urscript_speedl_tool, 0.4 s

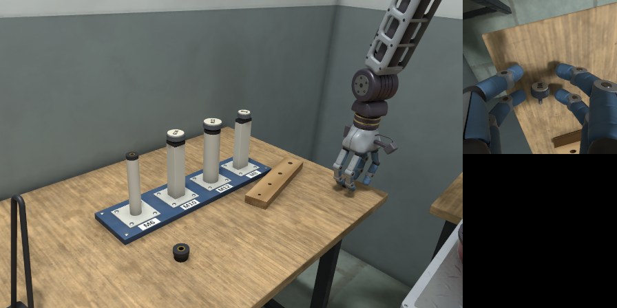R 340 469 847, 0 100 -1, -82 0 -58, 39, tips 18 -28 147, 18 27 146, -18 27 147, -18 -27 146. Base. Camera 1261, 2 44 90, 100 -6 0

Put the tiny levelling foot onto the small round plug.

speedl(in_tool([0.000, 0.000, 0.024, 0.00, 0.00, 0.00]), a=5)
rq_move(197)
set_thumb([0.000, 0.013, 0.000])
set_index([0.000, -0.012, 0.000])
set_middle([0.000, -0.012, 0.000])
set_ring([0.000, 0.012, 0.000])
set_base([0.000, 0.000, 0.000])
